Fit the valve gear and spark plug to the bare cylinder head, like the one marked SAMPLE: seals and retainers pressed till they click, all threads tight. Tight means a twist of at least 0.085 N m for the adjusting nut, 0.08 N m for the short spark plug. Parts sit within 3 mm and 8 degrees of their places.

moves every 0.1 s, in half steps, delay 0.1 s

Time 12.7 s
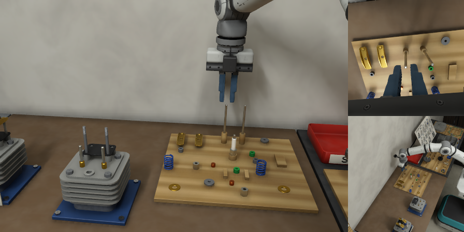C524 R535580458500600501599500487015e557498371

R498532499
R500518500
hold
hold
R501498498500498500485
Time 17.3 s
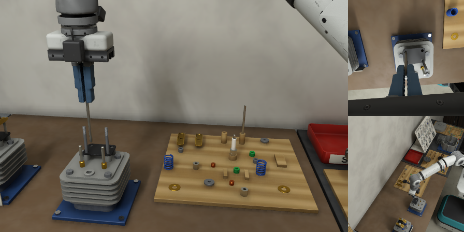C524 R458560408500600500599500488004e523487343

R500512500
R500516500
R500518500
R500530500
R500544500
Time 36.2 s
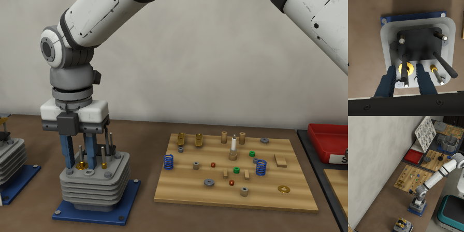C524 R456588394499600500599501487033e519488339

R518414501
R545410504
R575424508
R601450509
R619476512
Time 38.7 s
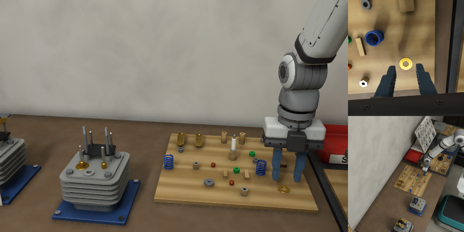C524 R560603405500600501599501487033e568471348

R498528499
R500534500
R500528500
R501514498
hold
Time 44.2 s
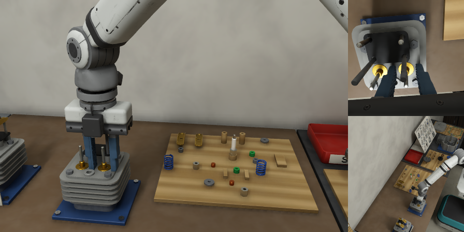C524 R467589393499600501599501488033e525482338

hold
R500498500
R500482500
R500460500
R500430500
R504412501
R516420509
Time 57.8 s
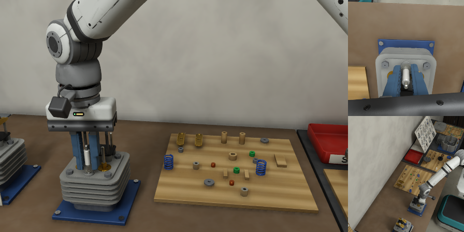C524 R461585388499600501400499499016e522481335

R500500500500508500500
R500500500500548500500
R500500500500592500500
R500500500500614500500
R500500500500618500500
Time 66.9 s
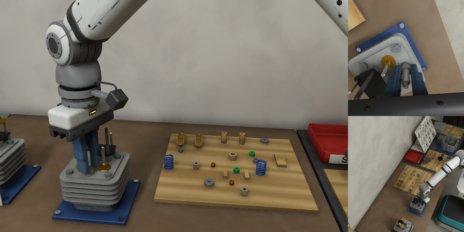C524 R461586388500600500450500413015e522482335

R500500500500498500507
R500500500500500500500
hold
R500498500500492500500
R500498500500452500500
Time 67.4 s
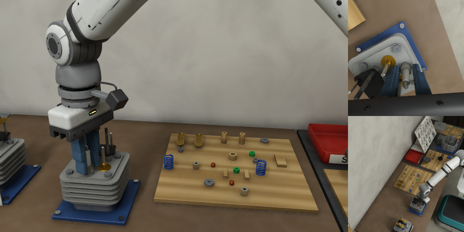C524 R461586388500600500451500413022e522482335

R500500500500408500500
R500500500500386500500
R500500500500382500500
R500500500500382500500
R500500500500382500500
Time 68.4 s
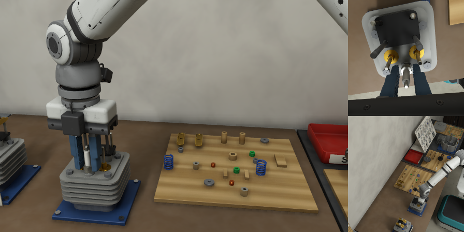C524 R461586388499600501599501489022e522481335

R502500501500380500500
R500500500502380501500
R500500500500382500500
R500500500500382500500
R500500500500382500500
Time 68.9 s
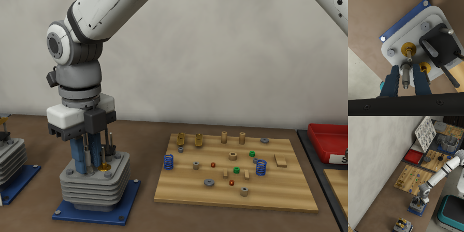C524 R461586388499600500556500583022e522482335

R500498500500382500500
R500498500500382500500
R500500500500382500500
R500500500502382501500
R500500500502382501500
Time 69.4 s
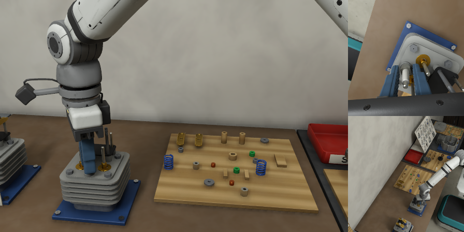C524 R461586388499600500452500588022e522482335

R500500500500382500500
R501500498500382500500
R500500500500390500485
R500498500500430500500
R500500500500474500500
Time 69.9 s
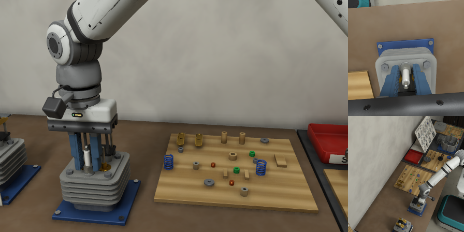C524 R461586388499600500400499504019e522482335

R500500500
R500500500500508500500
R500500500500548500500
R500500500500592500500
R500500500500614500500
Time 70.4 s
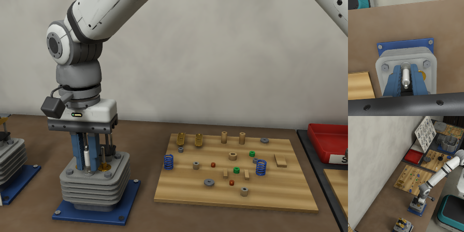C524 R461586388499600500403499523015e522482335

R500500500500618500500
R500500500500618500500
R500500500500618500500
R500500500500618500500
R500500500500618500500
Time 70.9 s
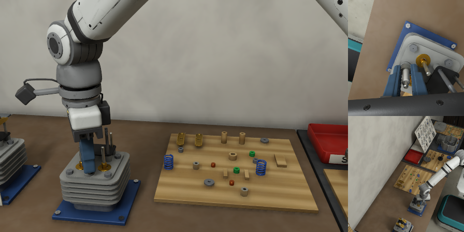C524 R461586388499600500475499597015e522482335

R500500500500618500500
R500500500500618500500
R500500500500618500500
R500500500500618500500
R500500500500618500500
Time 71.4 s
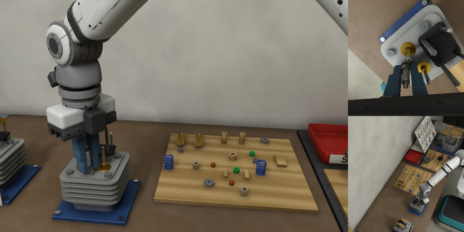C524 R461586388499600501574500567015e522482335

R500500500500618500500
R500500500500618500500
R500500500500618500500
R500500500500618500500
R500500500500618500500
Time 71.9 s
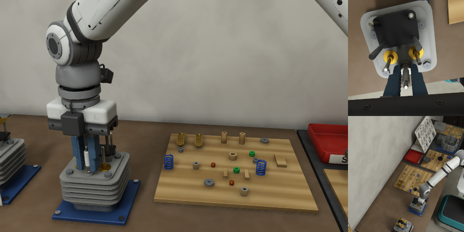C524 R461586388499600501594501466015e522482335

R500500500500618500500
R500500500500618500500
R500500500500620500500
R500500500500620500500
R500500500500618500500
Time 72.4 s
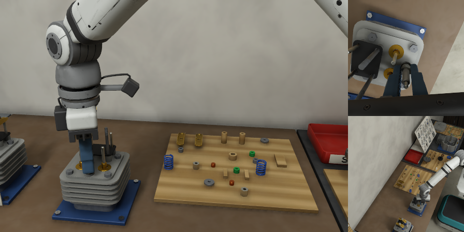C524 R461586388500600500512500401015e522482335

R500500500500610500500
R500500500500570500500
hold
R500500500500504500500
hold
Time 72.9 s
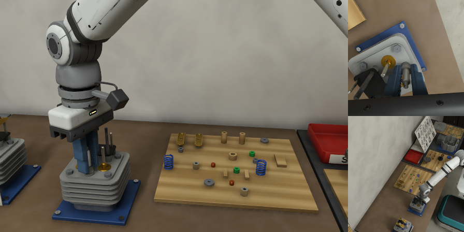C524 R461586388500600500451500413015e522482335

hold
R500500500500500500510
R500500500500500500507
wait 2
R500500500500492500500
R500500500500452500500
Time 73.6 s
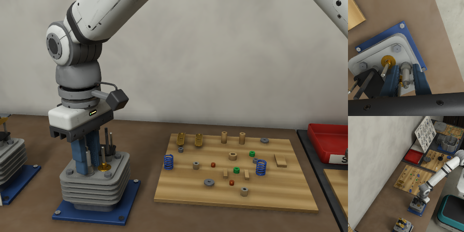C524 R461586388500600500451500413022e522482335

R500498500500408500500
R500498500500386500500
R500498500500382500500
R500500500500382500500
R500500500500382500500
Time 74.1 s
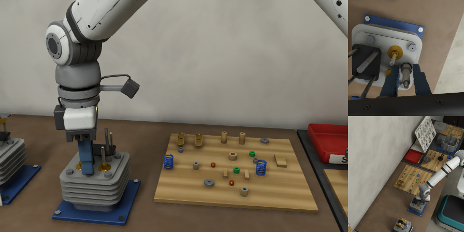C524 R461586388500600501526501404022e522482335

R501500498500382500500
R501500498500380500500
R500500500500380500500
R500500500498382499500
R502500501498382499500
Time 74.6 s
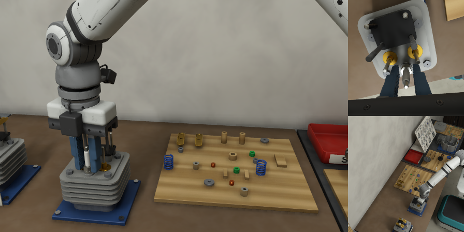C524 R461586388499600501598501479022e522482335

R502500501500382500500
R500498500500382500500
R500498500500382500500
R500500500500382500500
R500500500500382500500
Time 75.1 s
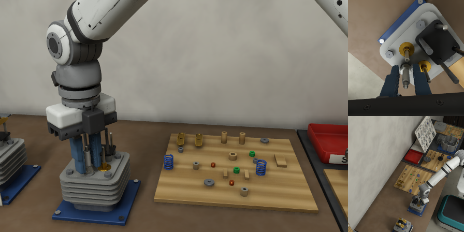C524 R461586388499600500564500577022e522482335

R500500500500382500500
R500500500500382500500
R500500500500382500500
R500500500500382500500
R500500500500382500500
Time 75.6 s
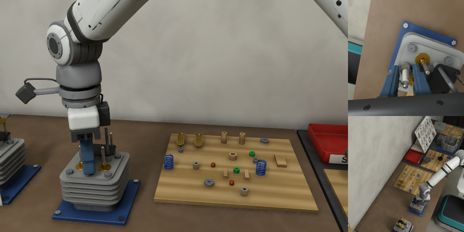C524 R461586388500600500461500592022e522482335

R500500500500382500500
R500498500500382500500
R500498500500390500485
R500500500499430502500
R501500498499474502500
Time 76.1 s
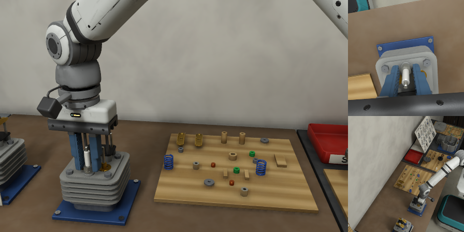C524 R461586388500600500401500511022e522482335

R500500500500496500500
hold
hold
R500500500500508500500
R500500500502546501500
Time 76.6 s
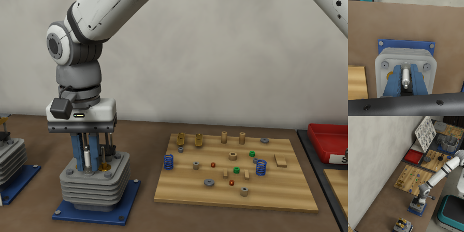C524 R461586388500600500400500499015e522482335

R500500500502590501500
R500500500500612500500
R500500500500614500500
R500500500500614500500
R500500500500616500500
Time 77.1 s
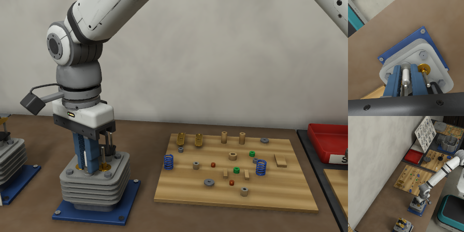C524 R461586388499600500426499568015e522482335

R500500500500616500500
R500500500500614500500
R500500500500614500500
R500500500500616500500
R500500500500616500500
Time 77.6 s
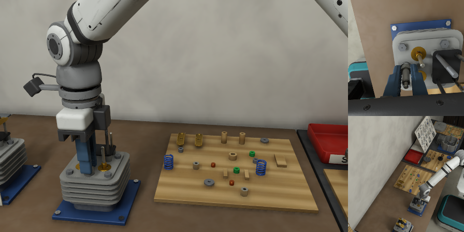C524 R461586388499600500523500597015e522482335

R500500500500616500500
R500500500500614500500
R499500502500614500500
R499500502500616500500
R499500502500616500500
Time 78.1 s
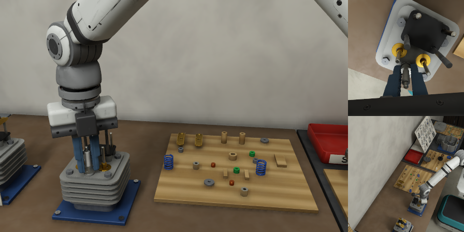C524 R461586388499600500596500527015e522482335

R499500502500616500500
R499500502500614500500
R500500500500614500500
R500500500500616500500
R500500500500616500500
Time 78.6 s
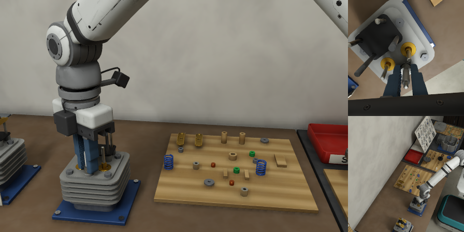C524 R461586388499600500571501429015e522482335

R502500501500614500500
R502500501500614500500
R502500501500608500500
R502500501500570500500
hold
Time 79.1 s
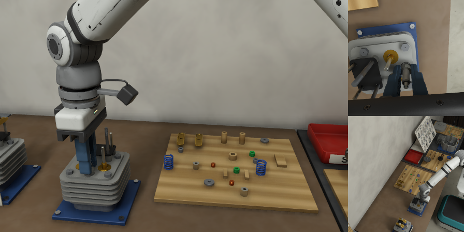C524 R461586388499600500476500403016e522482335

R498498499500508500500
hold
hold
R499500502500502500510
R499500502500502500506
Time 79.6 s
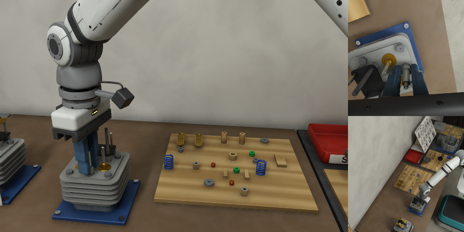C524 R461586388499600500464500407017e522482335

hold
R500500500
R501496498
R501480498
R500460500
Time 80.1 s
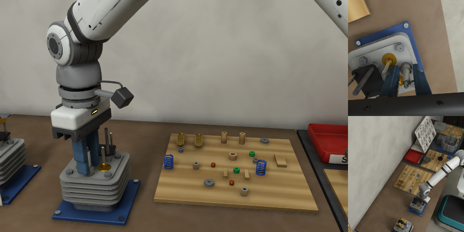C524 R461586388499600500464500407023e522482335

R500436500
R502422501
R511430505
R525448513500498500500
R551472533500494500500
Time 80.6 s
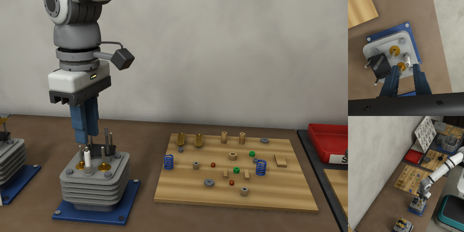C524 R462569389499600500464500407023e527476332

R580492549500486500500
R598510558500474500500
R603518561500462500500
R605526562501454498500
R605532562501450498500
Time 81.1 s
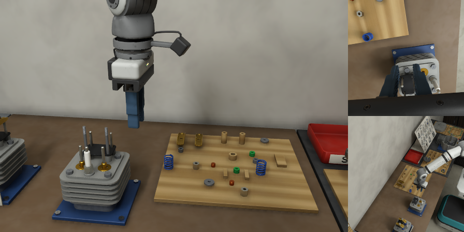C524 R485570402499600500486500401023e537472336

R603536561500446500500
R602536561500444500500
R602538559501444498500
R602542559501444498500
R602544559502446501500
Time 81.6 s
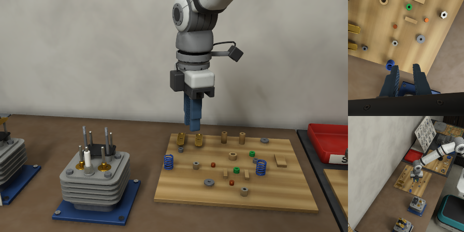C524 R513580419500600500535500406023e548474345

R602546559502452501500
R600548558501460498500
R596552557501468498500
R589554553500482500500
R581554547
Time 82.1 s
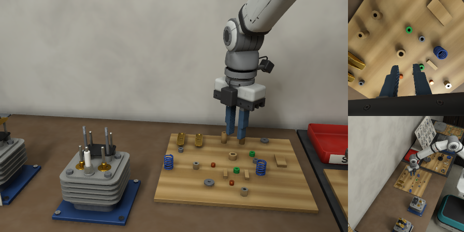C524 R540593434500600500567501426023e558482358

R556546532
R529534516
R511516507
hold
R500500500
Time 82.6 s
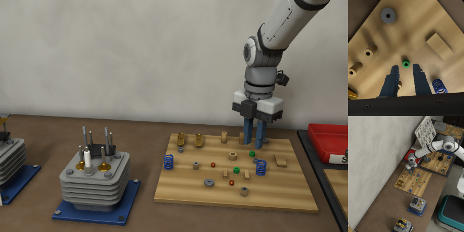C524 R550602441499600500568501426023e563489366

hold
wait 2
R500514500
R500528500
R500532500
R501526498
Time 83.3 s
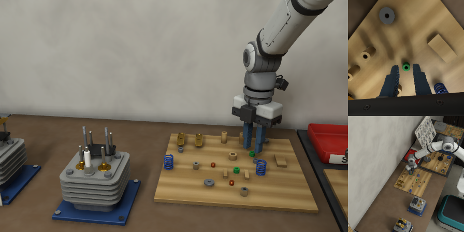C524 R550606441500600500568501426023e563491367

R501514498
hold
hold
R500498500500500500490
hold
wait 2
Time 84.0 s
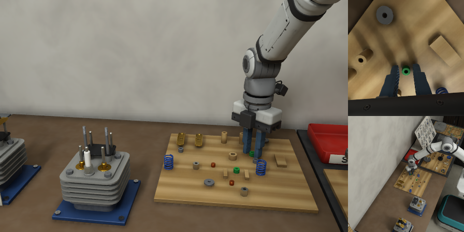C524 R550608441500600500568501426023e563493368

hold
R498500499500500500497
hold
hold
hold
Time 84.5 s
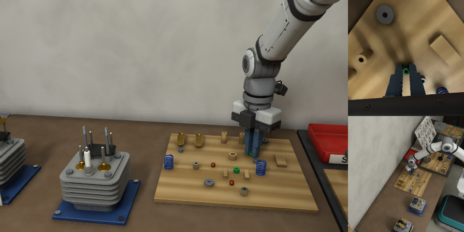C524 R550608441500600500568501426011e563493368

hold
R499482498
R491462495
R467440483500496500500
R443428472500492500500
R425422463500488500500
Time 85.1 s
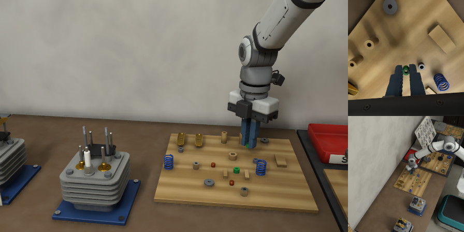C524 R545599438500600501569501428011e562488365

R415428456500482500500
R405436453500476500500
R401442452500472500500
R400446450500470500500
R400450450500468500500
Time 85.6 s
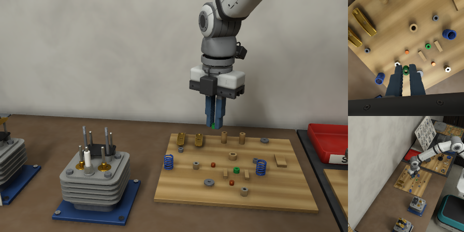C524 R521582426500600501582501443011e553478352

R398454449498468499500
R396458449498468499500
R396462449499468502500
R396466447499470502500
R394472446500472500500
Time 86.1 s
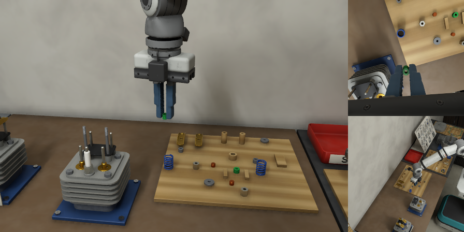C524 R493570412500600501595501470011e542474342

R392478446500476500500
R390488447499482502500
R392498448498486501500
R405518453
R423534462500498500500
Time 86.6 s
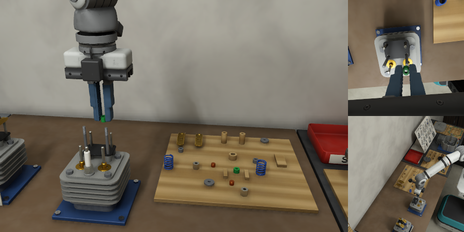C524 R465567398500600500599500487011e529478337

R454540477
R480536490
R497522497
hold
hold
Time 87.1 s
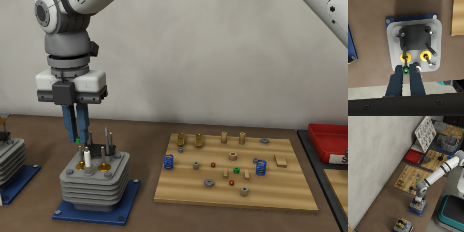C524 R456575394500600501599500487011e521483337

hold
hold
hold
R500506500
R500514500
R500516500
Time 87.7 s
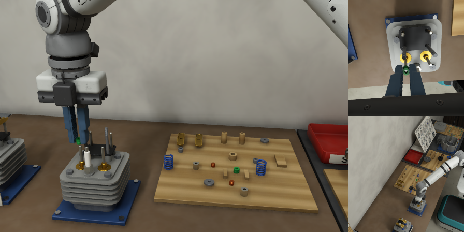C524 R456576394500600501599500487011e521483337

R500514500
R500514500
R500518500
R502528501
R502536501
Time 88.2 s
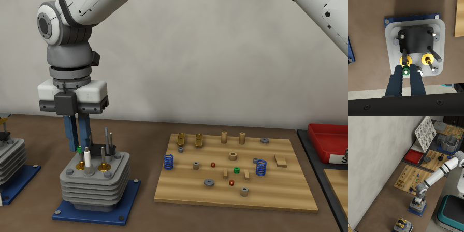C524 R456580394500600501599500487012e521485338

R500530500
R501518498500500500507
R501506498
hold
R500500500
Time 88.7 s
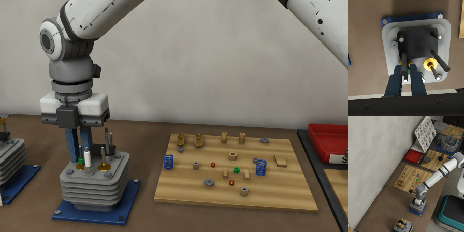C524 R456586394500600501599500487017e519487339

R499498502
R499490502
R500484500
R500486500
hold
